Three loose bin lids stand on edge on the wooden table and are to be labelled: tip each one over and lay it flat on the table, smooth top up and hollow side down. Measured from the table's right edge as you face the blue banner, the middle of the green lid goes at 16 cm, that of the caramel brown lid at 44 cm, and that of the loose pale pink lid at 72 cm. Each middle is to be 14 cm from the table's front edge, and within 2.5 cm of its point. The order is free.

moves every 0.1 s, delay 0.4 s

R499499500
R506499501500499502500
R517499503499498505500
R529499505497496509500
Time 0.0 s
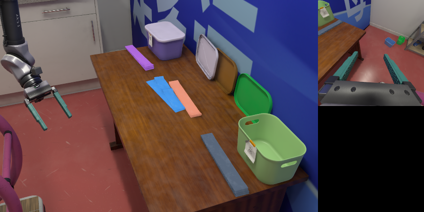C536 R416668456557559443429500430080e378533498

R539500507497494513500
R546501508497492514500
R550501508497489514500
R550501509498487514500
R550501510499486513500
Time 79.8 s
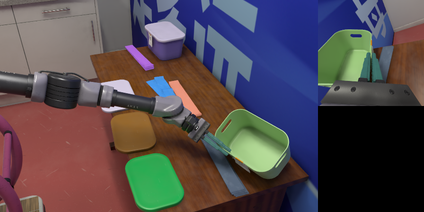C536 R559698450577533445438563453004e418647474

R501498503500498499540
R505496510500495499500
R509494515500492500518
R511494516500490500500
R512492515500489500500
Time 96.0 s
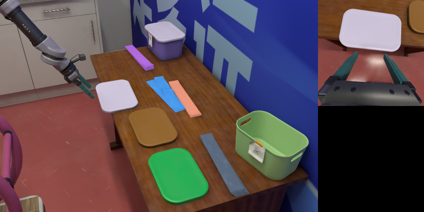C536 R421710562549586517533499406080e333575547

R528499508501500498500
R532498508501500498500
R534499508501500498500
R535499507
R534499508501500498500
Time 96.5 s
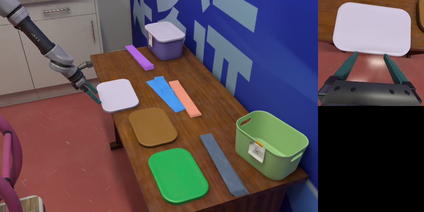C536 R428719566550585517533500406080e338585549

R531498506
R511491502
R494480496500500500500
R485466496
R488457495
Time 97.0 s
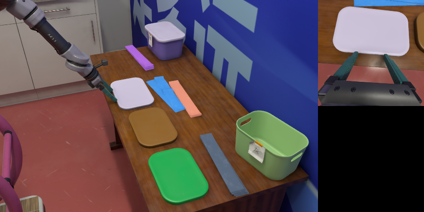C536 R446718571552583518533500406080e353588546

R489450496500500501500
R489448495
R490452495
R490461497
R493470497
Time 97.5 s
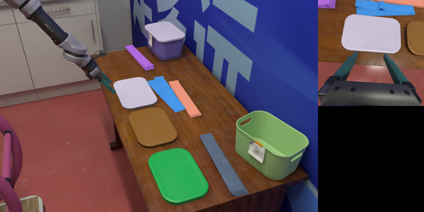C536 R443704569552583518533500406080e353577543

R495478498
R497487499
hold
hold
hold
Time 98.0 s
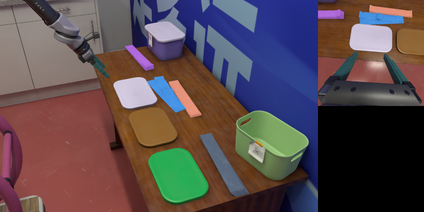C536 R439684568552584518533500406080e351554534

hold
hold
hold
hold
hold
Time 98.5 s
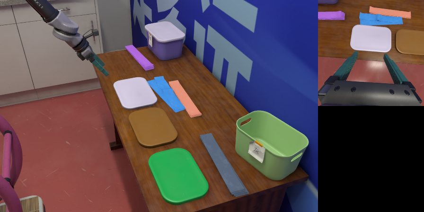C536 R439682568552584518533500406080e351551532

hold
hold
hold
hold
hold
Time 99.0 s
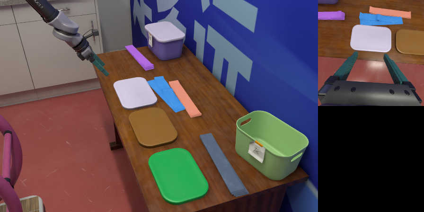C536 R439682568551584518533500406080e351551532

done
